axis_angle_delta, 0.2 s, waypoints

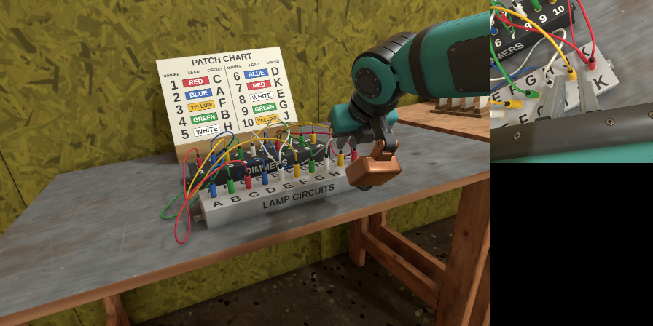R 379 -123 112, 60 -36 -71, -51 -86 1, 18. Camera 4 355 312, 81 -46 -36, -53 -84 -11

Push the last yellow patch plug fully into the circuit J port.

position: -1.3 1.1 7.4; rotation: 0.51 0.86 0.03 19.2
